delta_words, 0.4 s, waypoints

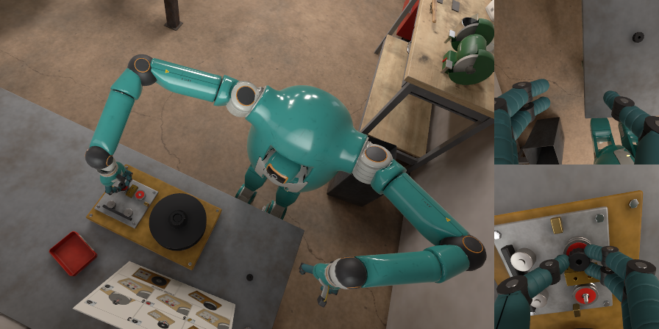R -332 1003 368, 1 100 0, 50 -1 87, 15, tips 0 -16 145, 12 17 147, -12 16 146. L 344 888 45, -1 100 -1, -87 0 49, 62, tips 0 40 146, 12 -39 146, -12 -39 147. Base. Camera 1103, 13 89 43, 99 -14 0

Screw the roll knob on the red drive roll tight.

R up 1 away 1 cw 35 close 15t500522489i500479491m500481492 L right 0 open 1t500500500i500500500m500499500 B500500500
